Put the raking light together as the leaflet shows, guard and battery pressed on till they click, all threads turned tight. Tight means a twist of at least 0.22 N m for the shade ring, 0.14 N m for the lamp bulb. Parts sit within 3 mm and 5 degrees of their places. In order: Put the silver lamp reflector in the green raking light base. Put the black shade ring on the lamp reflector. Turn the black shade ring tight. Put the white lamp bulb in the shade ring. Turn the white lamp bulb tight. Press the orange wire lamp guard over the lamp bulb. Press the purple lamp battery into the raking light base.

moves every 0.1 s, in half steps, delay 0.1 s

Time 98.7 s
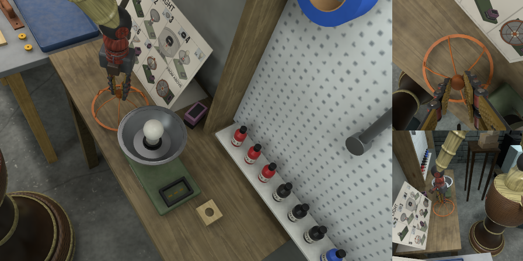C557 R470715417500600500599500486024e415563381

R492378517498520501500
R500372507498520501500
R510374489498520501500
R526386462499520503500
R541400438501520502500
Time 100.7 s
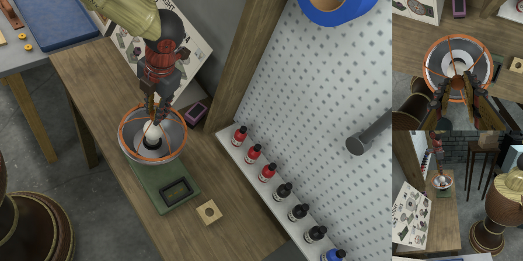C557 R500680374500600500579500439024e416550355

hold
hold
hold
R496502498
R496506498
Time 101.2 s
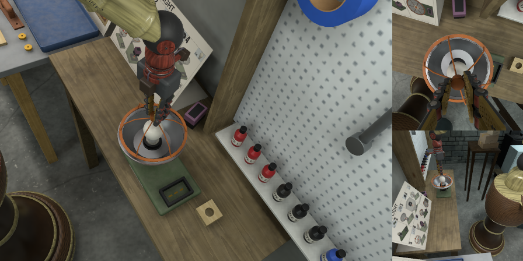C557 R500681374500600500579500439024e416551355

R496508498
R498506497
R496506498
R496508498
R496508498
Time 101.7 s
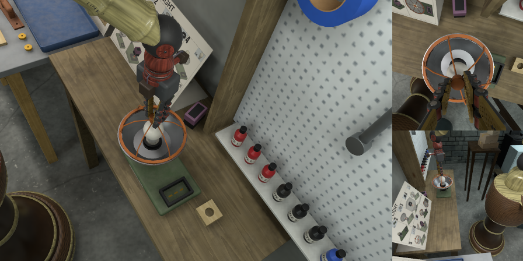C557 R499684375500600500579500439024e417552356

R498510497
R498510497
R496516498
R496520498
R496524498
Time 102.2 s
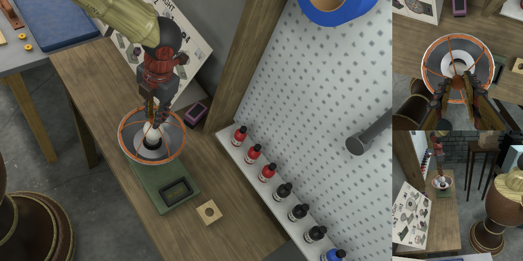C557 R499685374501600500579499439024e418552356

R496526498
hold
R496522498
hold
hold
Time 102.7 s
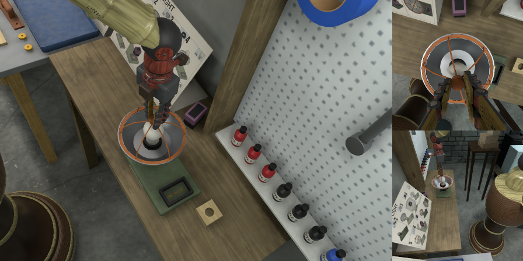C557 R500685374501600500579499439024e419553356

R496514498
R496506498
R496500498
R496496498
R496492498
hold
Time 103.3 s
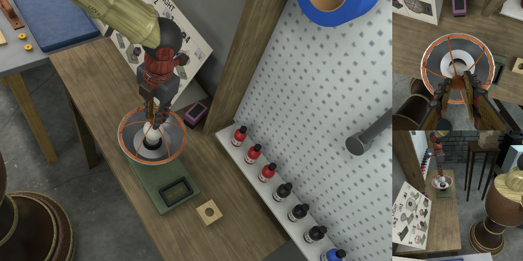C557 R500685374500600500579500439024e418553356

hold
R496492498500500500512
hold
hold
hold
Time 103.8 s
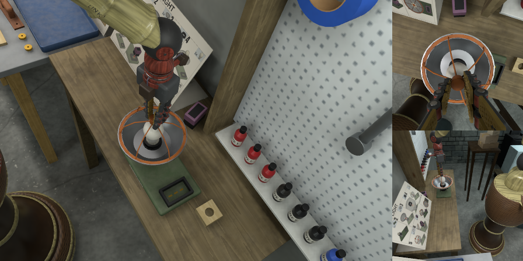C557 R500685374501600500579500439024e417552356

hold
hold
hold
hold
hold
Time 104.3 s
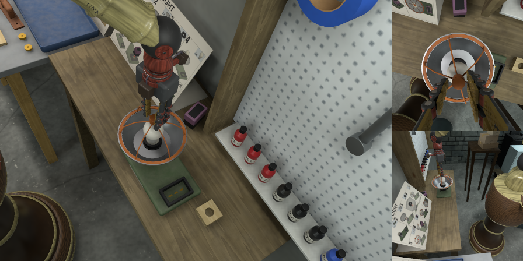C557 R499684374501600500579499439036e417552356

hold
hold
hold
hold
R496496498
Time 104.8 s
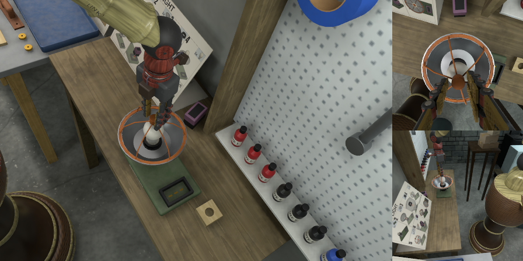C557 R499685374500600500579500439036e417552356

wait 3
R498480497
R499464498
R503456501500498500500
R506464506500494500500
R520478523500482500500
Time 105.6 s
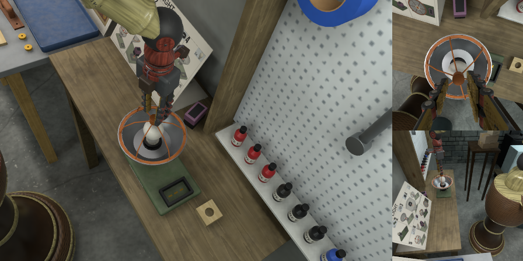C557 R499678375500600500580499440036e415550355

R535494544500466500540
R551512567500444500540
R560528582500428500540
R562544593500416500540
R562556593502412499540
